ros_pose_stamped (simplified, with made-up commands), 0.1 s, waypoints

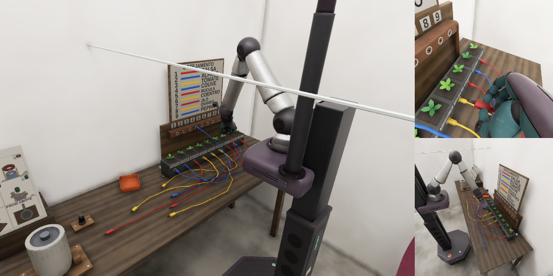R 547 -178 219, 41 6 -91, -1 -100 -7, 1, tips 17 36 105, 18 59 107, 7 45 62, -10 43 56, -22 42 51. Base. Camera -361 864 834, 64 -64 -43, -70 -72 3
pose: {position: {x: 0.5472, y: -0.1783, z: 0.2194}, orientation: {x: -0.977, y: 0.010, z: -0.209, w: 0.035}}
gripper: {position: 0.0010}
thumb: {thumb_x: 0.0175, thumb_y: 0.0359, thumb_z: 0.1051}
index: {index_x: 0.0183, index_y: 0.0586, index_z: 0.1073}
middle: {middle_x: 0.0067, middle_y: 0.0452, middle_z: 0.0623}
ring: {ring_x: -0.0099, ring_y: 0.0431, ring_z: 0.0556}
little: {little_x: -0.0218, little_y: 0.0417, little_z: 0.0506}
base: {forward: 0.0000, left: 0.0000, turn_left: 0.000}

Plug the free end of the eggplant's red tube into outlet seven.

pose: {position: {x: 0.6337, y: -0.2511, z: 0.2315}, orientation: {x: -0.977, y: 0.009, z: -0.210, w: 0.034}}
gripper: {position: 0.0000}
thumb: {thumb_x: 0.0205, thumb_y: 0.0558, thumb_z: 0.0926}
index: {index_x: 0.0232, index_y: 0.0381, index_z: 0.0934}
middle: {middle_x: 0.0068, middle_y: 0.0445, middle_z: 0.0632}
ring: {ring_x: -0.0100, ring_y: 0.0434, ring_z: 0.0555}
little: {little_x: -0.0211, little_y: 0.0407, little_z: 0.0514}
base: {forward: 0.0000, left: 0.0001, turn_left: 0.000}
